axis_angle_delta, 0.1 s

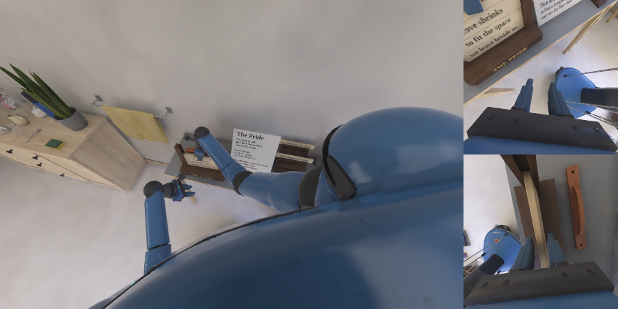R 604 -88 170, 12 15 -98, 79 -61 0, 28. L 440 40 151, 3 -53 -85, -100 -5 0, 32. Base. Camera 92 -31 963, 47 -24 -85, -46 -89 0

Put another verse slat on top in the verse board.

right position: 0.0 -0.2 2.0; rotation: -0.36 -0.93 -0.02 0.3
left position: 0.0 0.0 0.0
base: 0.0 0.0 0.0
